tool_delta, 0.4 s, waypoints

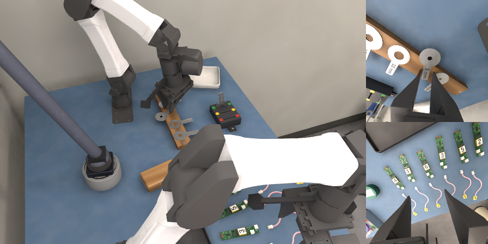R 215 619 289, -1 100 2, -13 -2 99, 75. L -51 707 756, 11 99 13, -72 -1 69, 25. Camera 740, 0 71 70, 100 0 0

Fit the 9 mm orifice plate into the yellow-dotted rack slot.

L501500502500500499499
